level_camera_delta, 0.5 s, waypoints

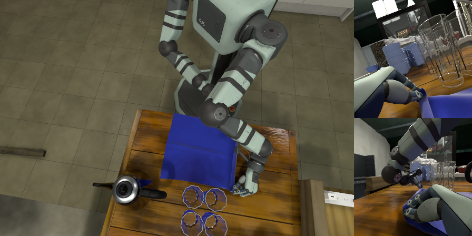R 241 795 252, 75 49 -45, -32 -34 -88, 0, tips 12 34 105, 18 43 106, 2 40 106, -10 38 103. L 213 798 -4, -55 73 -41, -5 47 88, 0, tips 12 -31 106, 14 -42 105, 5 -38 53, -8 -36 47. Camera 1548, -2 93 36, 100 2 0

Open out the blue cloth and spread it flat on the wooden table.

R507501498499496499500t502516494i498489496m502494497r500501500 L506502495500499500501t502480493i504517492m500500500r500500500
